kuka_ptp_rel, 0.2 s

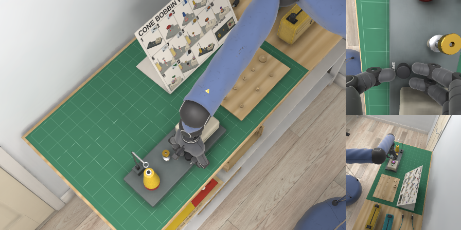R joints 101 17 -117 95 -64 6 -166, 790 -3 880, 5 2 -100, 89 -46 3, 27, tips 0 -26 159, 15 25 161, -15 22 160. Torso joints 717. Base. Camera 603 506 2366, 18 -39 -90, -95 -30 -6

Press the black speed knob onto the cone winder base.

GRIP(29.0)
SET_index({index_x 0.0, index_y -0.2, index_z -1.0})
